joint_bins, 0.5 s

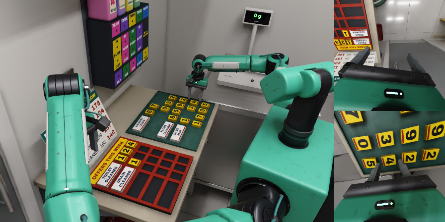R joints 112 68 -119 89 -82 82 -85, 585 -519 948, 1 0 -100, 97 23 1, 53. L joints 128 59 -99 99 -67 109 -137, 520 358 1211, 0 0 -100, 0 100 0, 110. Torso joints 594. Camera 65 701 1730, 41 -72 -56, -85 -52 5

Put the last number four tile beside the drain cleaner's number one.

127 127 122 128 128 121 128 122 128 128 128 128 128 128 128 255 129
